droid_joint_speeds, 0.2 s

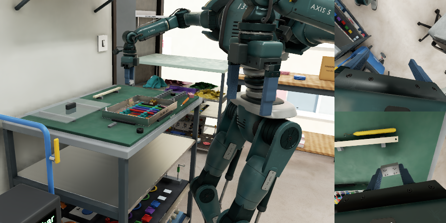R joints 85 87 -103 96 -92 71 44, 369 -513 922, 1 0 -100, -58 -82 -1, 47. L joints 18 86 -4 105 90 -105 16, 360 478 1089, 0 0 -100, 0 100 0, 110. Torso joints 459. Base. Camera 725 994 1251, -34 -89 -30, -94 34 4

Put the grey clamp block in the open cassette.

[-0.02, 0.00, 0.12, 0.60, -0.17, 0.12, -0.74, 0.67, -0.02, 0.01, 0.01, 0.00, 0.01, 0.01, 0.00, 0.00, 0.000, 0.000, 0.000, 0.00]
